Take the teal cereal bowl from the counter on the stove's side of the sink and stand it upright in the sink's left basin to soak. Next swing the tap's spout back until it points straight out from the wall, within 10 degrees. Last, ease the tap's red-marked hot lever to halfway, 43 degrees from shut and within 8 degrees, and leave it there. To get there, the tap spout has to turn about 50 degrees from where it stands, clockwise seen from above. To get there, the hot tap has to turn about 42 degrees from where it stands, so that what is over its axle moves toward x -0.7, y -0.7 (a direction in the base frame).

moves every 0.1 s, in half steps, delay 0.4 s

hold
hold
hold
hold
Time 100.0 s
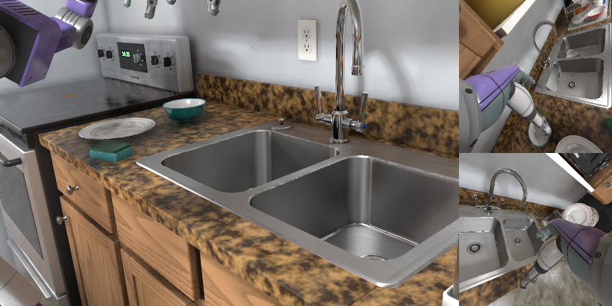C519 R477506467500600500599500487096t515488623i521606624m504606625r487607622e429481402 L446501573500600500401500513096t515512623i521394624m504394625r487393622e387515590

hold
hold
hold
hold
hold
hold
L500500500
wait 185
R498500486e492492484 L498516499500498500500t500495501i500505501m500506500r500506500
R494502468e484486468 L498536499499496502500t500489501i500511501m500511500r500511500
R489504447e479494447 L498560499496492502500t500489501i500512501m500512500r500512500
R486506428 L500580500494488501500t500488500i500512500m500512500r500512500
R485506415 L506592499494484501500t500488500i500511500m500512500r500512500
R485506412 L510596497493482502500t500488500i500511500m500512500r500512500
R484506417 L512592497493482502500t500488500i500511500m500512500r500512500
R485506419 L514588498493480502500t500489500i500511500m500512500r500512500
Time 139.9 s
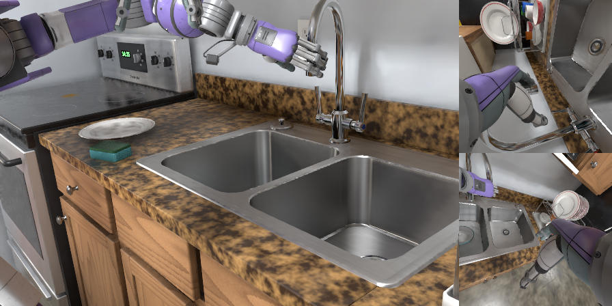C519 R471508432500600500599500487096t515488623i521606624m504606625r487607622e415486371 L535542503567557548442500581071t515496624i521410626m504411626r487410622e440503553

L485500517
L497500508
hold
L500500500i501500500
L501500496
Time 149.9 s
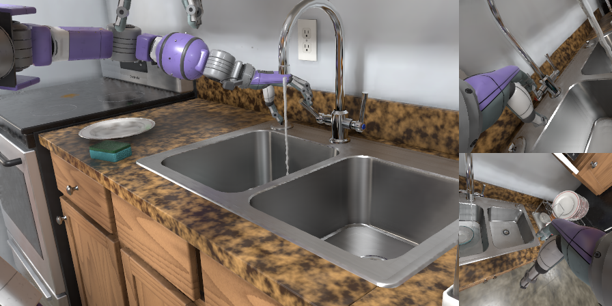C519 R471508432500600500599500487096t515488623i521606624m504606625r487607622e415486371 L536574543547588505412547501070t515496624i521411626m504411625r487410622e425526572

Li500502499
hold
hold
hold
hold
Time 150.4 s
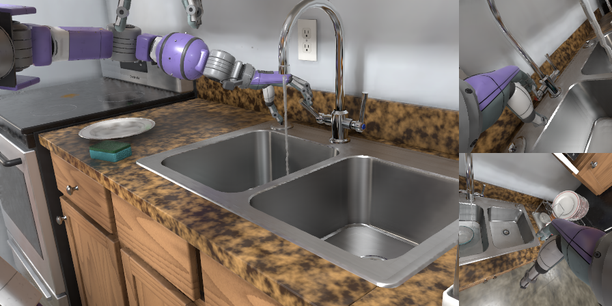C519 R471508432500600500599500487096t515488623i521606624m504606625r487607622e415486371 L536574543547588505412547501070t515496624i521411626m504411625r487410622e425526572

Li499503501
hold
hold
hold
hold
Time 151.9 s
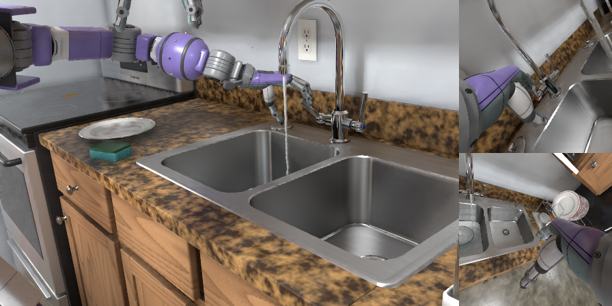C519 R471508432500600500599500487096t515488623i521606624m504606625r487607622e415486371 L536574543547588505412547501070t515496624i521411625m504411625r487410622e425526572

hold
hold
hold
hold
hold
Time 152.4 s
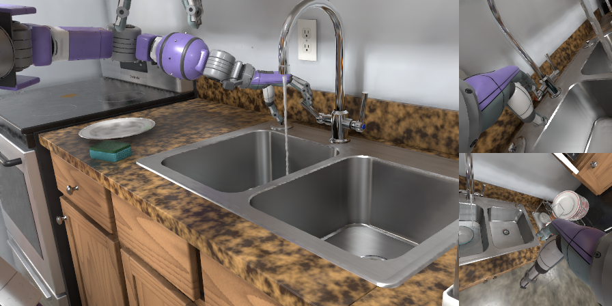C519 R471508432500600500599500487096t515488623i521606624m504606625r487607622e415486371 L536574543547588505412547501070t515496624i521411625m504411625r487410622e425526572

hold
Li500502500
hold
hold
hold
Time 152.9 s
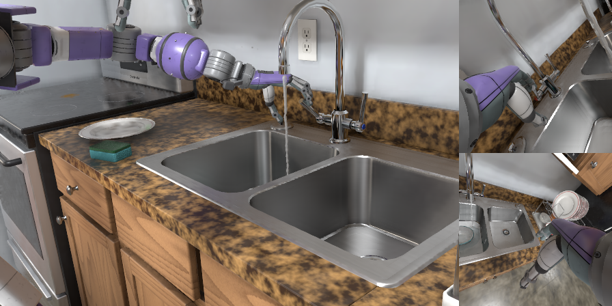C519 R471508432500600500599500487096t515488623i521606624m504606625r487607622e415486371 L536574543547588505412547501070t515496624i521411625m504411625r487410622e425526572

hold
hold
hold
hold
hold
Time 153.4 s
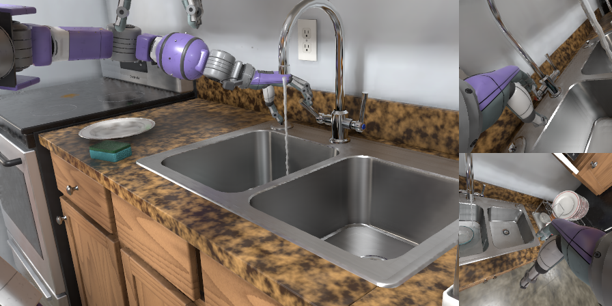C519 R471508432500600500599500487096t515488623i521606624m504606625r487607622e415486371 L536574543547588505412547501070t515496624i521411625m504411625r487410622e425526572

hold
hold
hold
hold
hold
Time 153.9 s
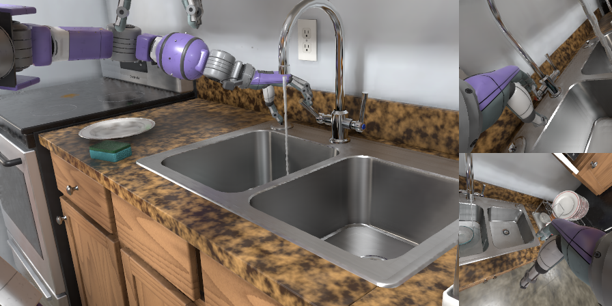C519 R471508432500600500599500487096t515488623i521606624m504606625r487607622e415486371 L536574543547588505412547501070t515496624i521411625m504411625r487410622e425526572

hold
hold
hold
hold
hold
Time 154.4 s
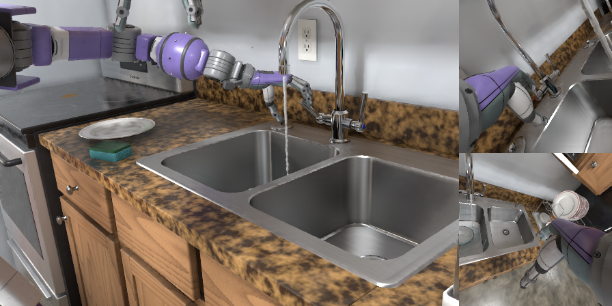C519 R471508432500600500599500487096t515488623i521606624m504606625r487607622e415486371 L536574543547588505412547501070t515496624i521411625m504411625r487410622e425526572

hold
Li499503500
hold
hold
hold
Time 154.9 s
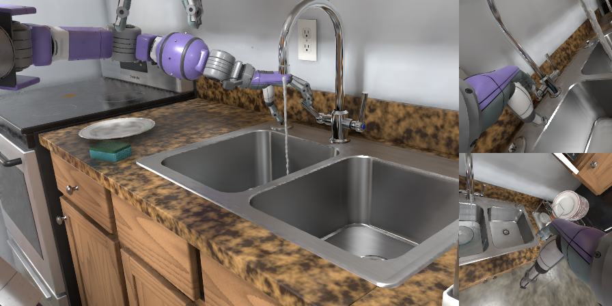C519 R471508432500600500599500487096t515488623i521606624m504606625r487607622e415486371 L536574543547588505412547501070t515496624i521411625m504411625r487410622e425526572

hold
hold
hold
Li500502500
hold
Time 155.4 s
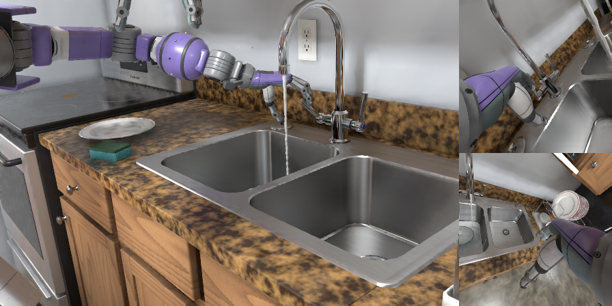C519 R471508432500600500599500487096t515488623i521606624m504606625r487607622e415486371 L536574543547588505412547501070t515496624i521411625m504411625r487410622e425526572

hold
hold
hold
hold
hold
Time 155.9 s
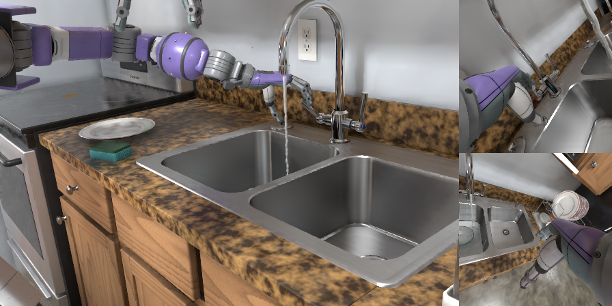C519 R471508432500600500599500487096t515488623i521606624m504606625r487607622e415486371 L536574543547588505412547501070t515496624i521411625m504411625r487410622e425526572

hold
Li499502501
hold
hold
hold
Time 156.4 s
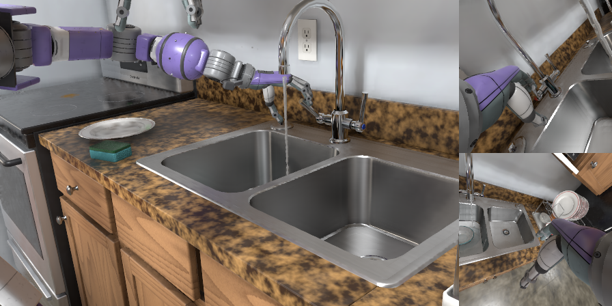C519 R471508432500600500599500487096t515488623i521606624m504606625r487607622e415486371 L536574543547588505412547501070t515496624i521411625m504411625r487410622e425526572

hold
hold
Li500503499
hold
hold
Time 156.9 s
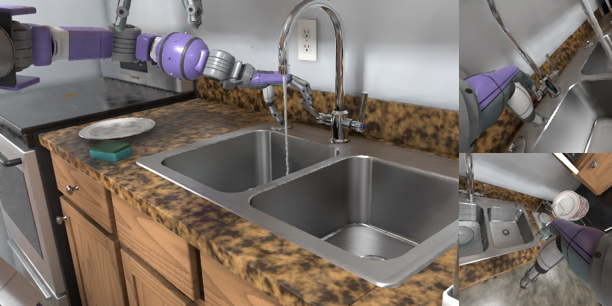C519 R471508432500600500599500487096t515488623i521606624m504606625r487607622e415486371 L536574543547588505412547501070t515496624i521411626m504411625r487410622e425526572

hold
hold
hold
hold
hold
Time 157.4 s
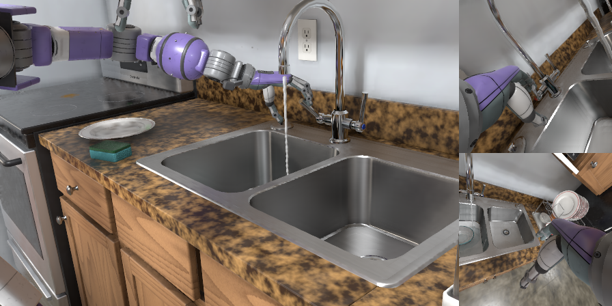C519 R471508432500600500599500487096t515488623i521606624m504606625r487607622e415486371 L536574543547588505412547501070t515496624i521411625m504411625r487410622e425526572

hold
Li499502501
hold
hold
hold
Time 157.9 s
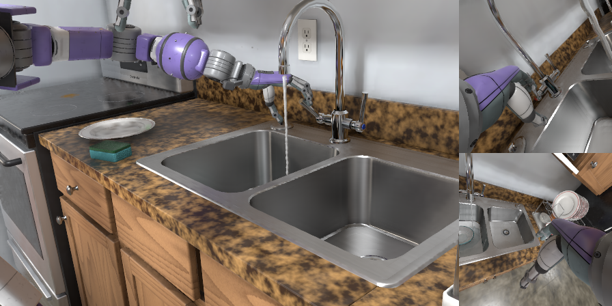C519 R471508432500600500599500487096t515488623i521606624m504606625r487607622e415486371 L536574543547588505412547501070t515496624i521411625m504411625r487410622e425526572

hold
Li500502500
hold
hold
hold
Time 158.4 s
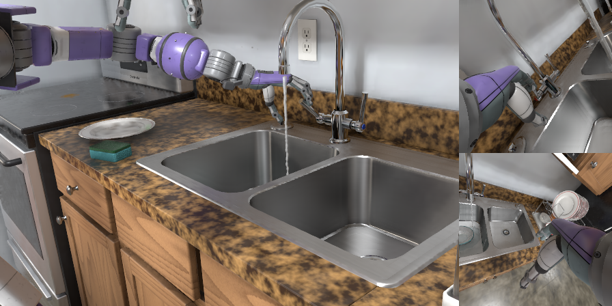C519 R471508432500600500599500487096t515488623i521606624m504606625r487607622e415486371 L536574543547588505412547501070t515496624i521411626m504411625r487410622e425526572

hold
Li500502499
hold
hold
hold
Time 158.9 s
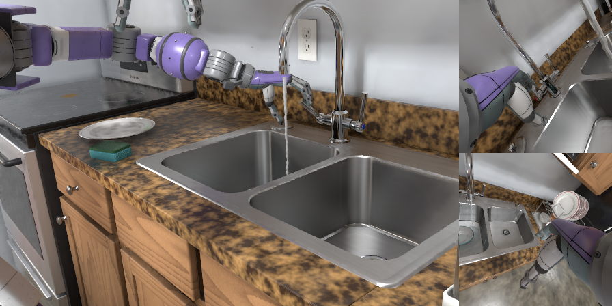C519 R471508432500600500599500487096t515488623i521606624m504606625r487607622e415486371 L536574543547588505412547501070t515496624i521411626m504411625r487410622e425526572

hold
Li499503501
hold
hold
hold
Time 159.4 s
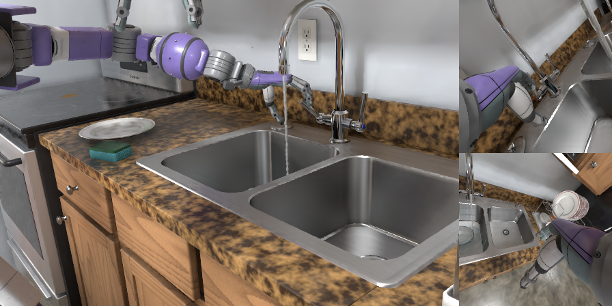C519 R471508432500600500599500487096t515488623i521606624m504606625r487607622e415486371 L536574543547588505412547501070t515496624i521411625m504411625r487410622e425526572

hold
hold
hold
Li500502500
hold
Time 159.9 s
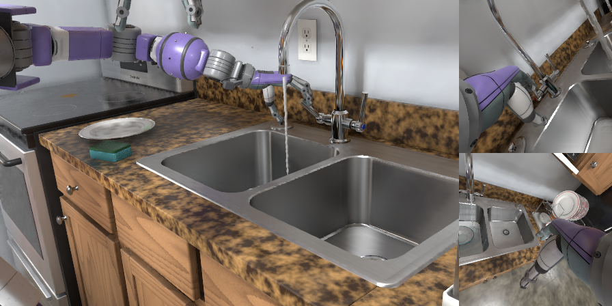C519 R471508432500600500599500487096t515488623i521606624m504606625r487607622e415486371 L536574543547588505412547501070t515496624i521411625m504411625r487410622e425526572

hold
hold
hold
hold
hold
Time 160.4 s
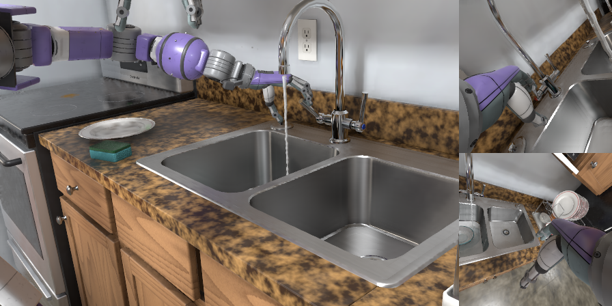C519 R471508432500600500599500487096t515488623i521606624m504606625r487607622e415486371 L536574543547588505412547501070t515496624i521411625m504411625r487410622e425526572

Li499502500
hold
hold
hold
hold
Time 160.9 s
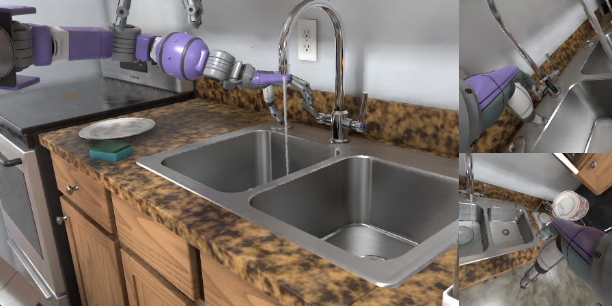C519 R471508432500600500599500487096t515488623i521606624m504606625r487607622e415486371 L536574543547588505412547501070t515496624i521411625m504411625r487410622e425526572

hold
hold
hold
hold
L499486502t500505500i500497500m500495500r500495500
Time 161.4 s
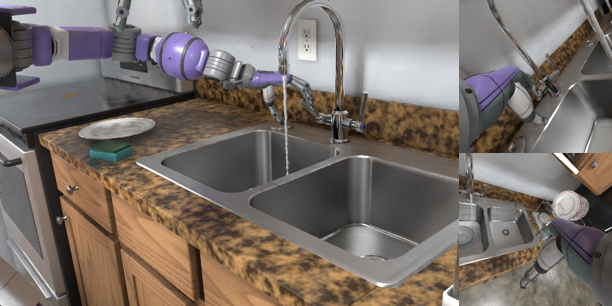C519 R471508432500600500599500487096t515488623i521606624m504606625r487607622e415486371 L536574543547588505412547501070t515496624i521411625m504411625r487410622e425526572

L497468500t500510500i500490500m500489500r500490500
L477448491t501514499i500484499m500485500r500485500
L451438479t501511498m500488500r500488500e468470526
L431440479
L417450484
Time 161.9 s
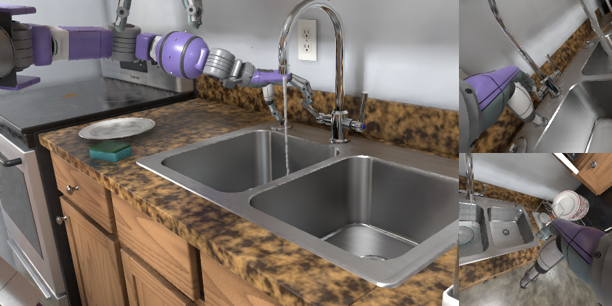C519 R471508432500600500599500487096t515488623i521606624m504606625r487607622e415486371 L536572543547588505412547501075t514499625i521409625m504408625r487407622e425526573

L411460487
L411462487
L411464487
L415466487
L437476491
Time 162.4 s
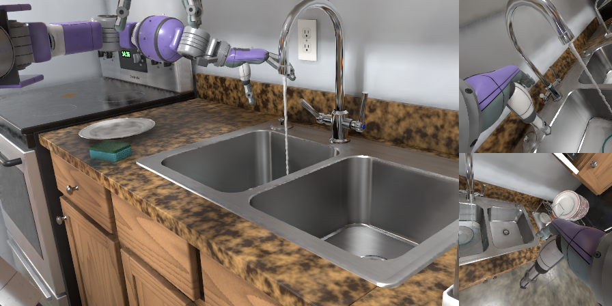C519 R471508432500600500599500487096t515488623i521606624m504606625r487607622e415485371 L519557539547588505412547501096t515512623i521394624m504394625r487393622e415520580

L456482495
L478492496
L494498498
hold
hold
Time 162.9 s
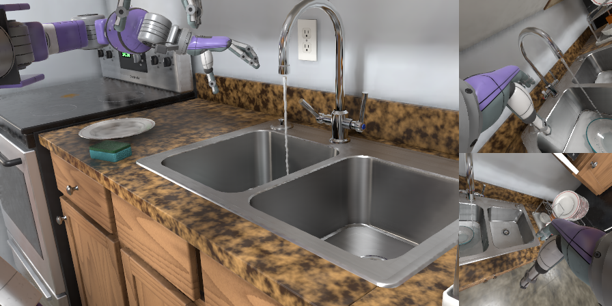C519 R470508432500600500599500487096t515488623i521606624m504606625r487607622e415485371 L498548536547588505412547501096t515512623i521394624m504394625r487393622e400519587

hold
hold
hold
hold
hold
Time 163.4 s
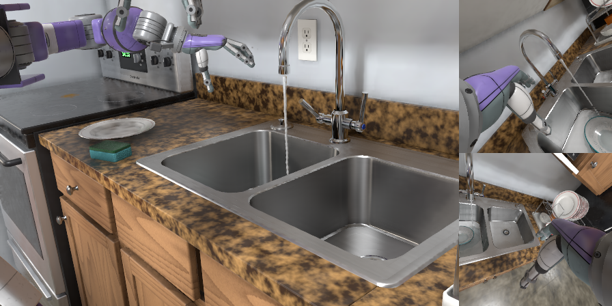C519 R471508432500600500599500487096t515488623i521606624m504606625r487607622e415485371 L496548536547588505412547501096t515512623i521394624m504394625r487393622e398518588

hold
hold
hold
hold
hold
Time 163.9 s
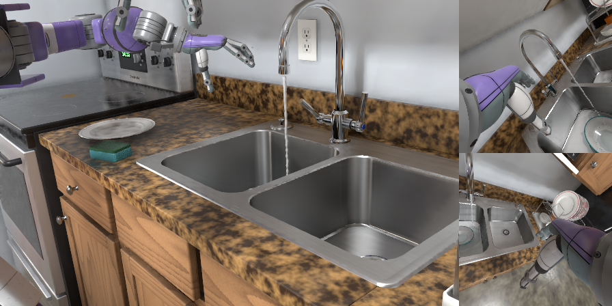C519 R471508432500600500599500487096t515488623i521606624m504606625r487607622e415485370 L496548536547588505412547501096t515512623i521394624m504394625r487393622e398518588

hold
hold
hold
hold
hold
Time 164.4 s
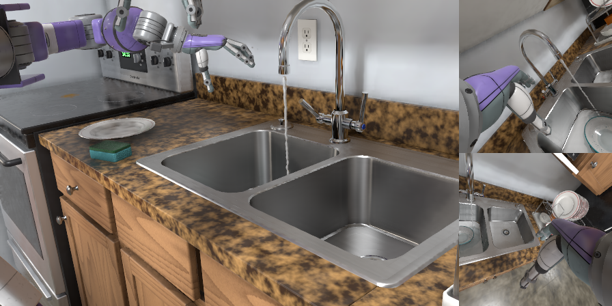C519 R471508432500600500599500487096t515488623i521606624m504606625r487607622e415485370 L496548536547588505412547501096t515512623i521394624m504394625r487393622e398518588

hold
hold
hold
hold
hold
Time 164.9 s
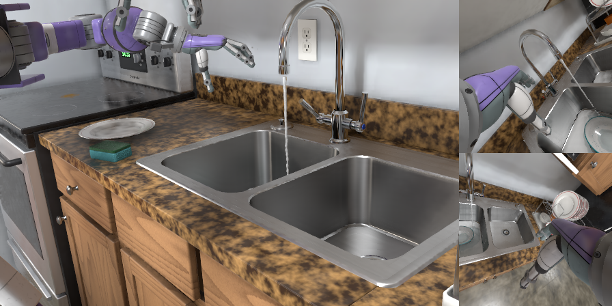C519 R471508432500600500599500487096t515488623i521606624m504606625r487607622e415485370 L496548536547588505412547501096t515512623i521394624m504394625r487393622e398518588

hold
hold
hold
hold
hold
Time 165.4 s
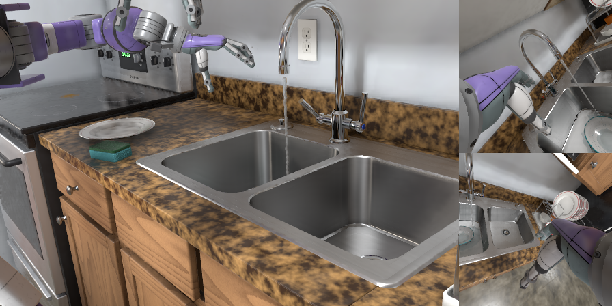C519 R471508432500600500599500487096t515488623i521606624m504606625r487607622e415485370 L496548536547588505412547501096t515512623i521394624m504394625r487393622e398518588

hold
hold
hold
hold
hold
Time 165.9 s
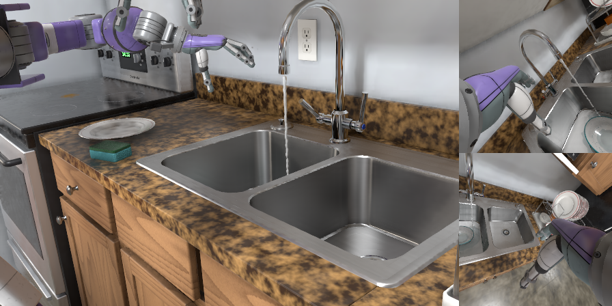C519 R471508432500600500599500487096t515488623i521606624m504606625r487607622e415485370 L496548536547588505412547501096t515512623i521394624m504394625r487393622e398518588

hold
hold
hold
hold
hold
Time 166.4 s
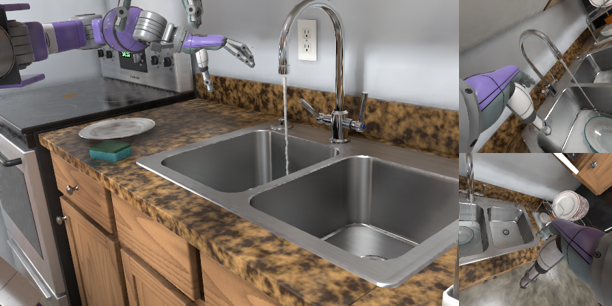C519 R471508432500600500599500487096t515488623i521606624m504606625r487607622e415485370 L496548536547588505412547501096t515512623i521394624m504394625r487393622e398518588

hold
hold
hold
hold
hold
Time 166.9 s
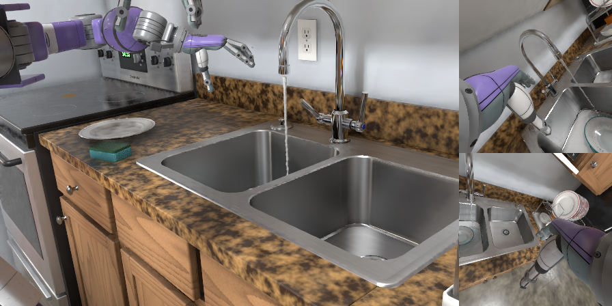C519 R471508432500600500599500487096t515488623i521606624m504606625r487607622e415485370 L496548536547588505412547501096t515512623i521394624m504394625r487393622e398518588

hold
hold
hold
hold
hold
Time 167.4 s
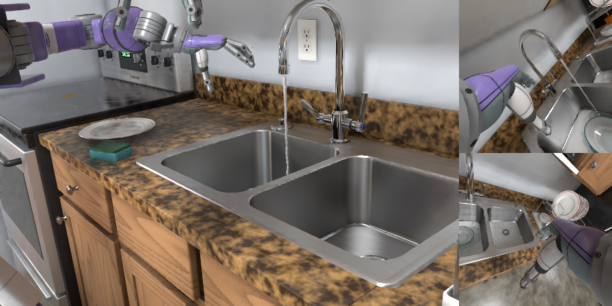C519 R471508432500600500599500487096t515488623i521606624m504606625r487607622e415485370 L496548536547588505412547501096t515512623i521394624m504394625r487393622e398518588

hold
hold
hold
hold
hold
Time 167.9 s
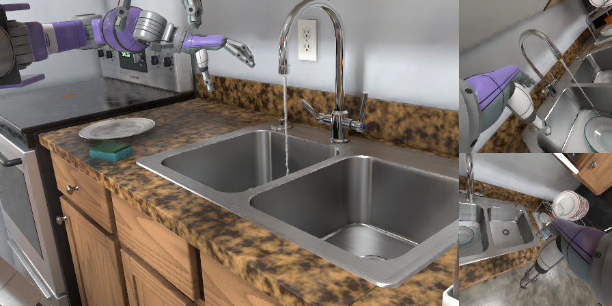C519 R471508432500600500599500487096t515488623i521606624m504606625r487607622e415485370 L496548536547588505412547501096t515512623i521394624m504394625r487393622e398518588

hold
hold
hold
hold
hold
